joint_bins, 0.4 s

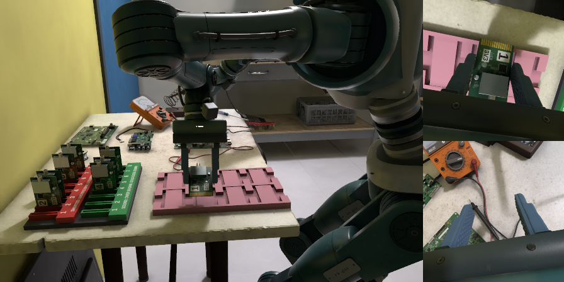R joints 59 54 -70 118 -149 79 75, 532 -242 841, 68 -12 -72, -19 -98 -2, 58. L joints 95 52 -116 130 83 -92 17, 294 259 785, -16 33 -93, 87 49 2, 49. Torso joints 299. Base. Camera -43 876 1116, 42 -84 -33, -90 -44 -2

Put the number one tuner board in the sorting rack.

128 128 128 128 128 128 128 134 133 188 136 124 112 171 65 90 128 128 128 128
